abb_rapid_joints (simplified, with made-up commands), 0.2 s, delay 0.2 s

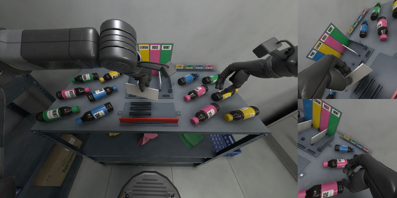R joints 110 75 -73 125 86 -81 54, 432 -270 1035, 0 17 -98, 100 1 0, 14, tips 15 33 124, 23 61 125, 7 61 125, -10 40 66, -21 39 60. L joints 120 30 -88 118 75 -84 70, 446 32 1022, 6 9 -99, -94 33 -3, 0, tips 15 -39 124, 24 -54 125, 6 -54 126, -10 -42 56, -22 -42 51. Torso joints 207. Base. Head 2 40. Camera 141 1 1291, 67 2 -74, 3 -100 0
T_ROB_R: MoveAbsJ [109.7,74.7,-73.1,124.6,85.9,-81.2,54.1], v10, fine, tool0;
T_ROB_R: g_MoveTo 13.5;
T_ROB_R: Set_thumb [15.1,32.6,124.2];
T_ROB_R: Set_index [23.5,61.3,124.9];
T_ROB_R: Set_middle [6.5,60.9,125.2];
T_ROB_R: Set_ring [-9.8,39.9,66.1];
T_ROB_R: Set_little [-21.0,38.7,60.1];
T_ROB_L: MoveAbsJ [120.4,29.6,-88.2,118.5,75.4,-83.6,69.8], v10, fine, tool0;
T_ROB_L: g_MoveTo 0.0;
T_ROB_L: Set_thumb [15.2,-39.2,124.3];
T_ROB_L: Set_index [24.0,-53.8,125.3];
T_ROB_L: Set_middle [6.0,-53.9,125.7];
T_ROB_L: Set_ring [-10.1,-42.0,56.3];
T_ROB_L: Set_little [-21.7,-41.8,50.8];
Set_torso [207.0];
Set_base [0.0,0.0,0.0];
Set_head [1.6,40.3];

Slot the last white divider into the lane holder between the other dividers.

T_ROB_R: MoveAbsJ [109.7,74.8,-73.0,124.6,85.9,-81.2,54.0], v10, fine, tool0;
T_ROB_R: g_MoveTo 13.8;
T_ROB_R: Set_thumb [15.2,32.5,124.3];
T_ROB_R: Set_index [23.5,61.4,124.9];
T_ROB_R: Set_middle [6.5,61.0,125.2];
T_ROB_R: Set_ring [-9.9,40.0,65.9];
T_ROB_R: Set_little [-20.7,38.6,60.0];
T_ROB_L: MoveAbsJ [112.4,32.5,-84.3,103.8,83.4,-67.0,26.0], v300, fine, tool0;
T_ROB_L: Set_thumb [16.2,-49.6,120.2];
T_ROB_L: Set_index [22.5,-49.4,123.6];
T_ROB_L: Set_middle [5.7,-48.3,123.2];
T_ROB_L: Set_ring [-10.0,-43.5,55.6];
T_ROB_L: Set_little [-21.3,-41.8,50.6];
